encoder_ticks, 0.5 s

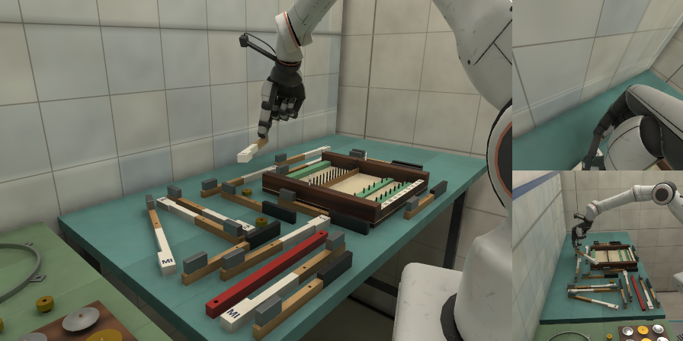R joints 51 42 71 -14 40 26, 584 -596 137, 25 17 -95, 19 -97 -13, 20, tips 21 38 177, 21 95 178, 9 63 93, -14 59 82, -31 59 75. Torso joints 486. Base. Camera 188 339 350, 39 -86 -31, -91 -41 -1
2630,2522,2851,1889,2506,2349,20,21,38,177,21,95,178,9,63,93,-14,59,82,-31,59,75,486,0,0,2048

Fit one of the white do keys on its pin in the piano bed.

2710,2509,2877,2240,2619,1714,5,21,45,176,22,89,177,9,62,93,-15,59,83,-30,59,75,486,0,0,2048
